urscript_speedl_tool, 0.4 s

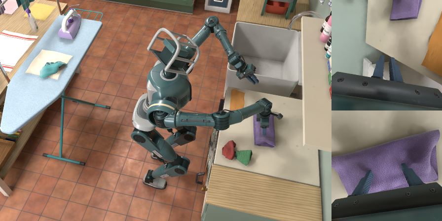R 594 1587 1108, 21 98 -5, -18 -1 -98, 72. L 559 1467 1369, 71 66 -24, -63 75 21, 14. Base. Camera 2458, 0 79 61, 100 0 0

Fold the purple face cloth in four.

speedl(in_tool([-0.003, -0.002, 0.010, 0.00, 0.00, 0.00]), a=5) # right
rq_move(87) # right
speedl(in_tool([0.000, -0.001, 0.000, 0.00, 0.00, 0.00]), a=5) # left
rq_move(223) # left
set_base([0.000, 0.000, 0.000])
